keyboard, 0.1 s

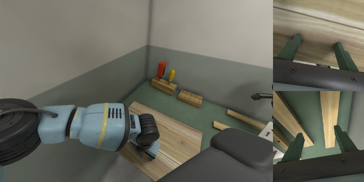R 684 429 272, 35 92 -19, 59 -5 81, 63. L 32 504 168, 0 100 0, 85 0 -53, 70. Base. Head -25 40. Camera 532, 0 64 77, 100 0 0

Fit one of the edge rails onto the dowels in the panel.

R> d9 f3 s3 i1 e1 l1
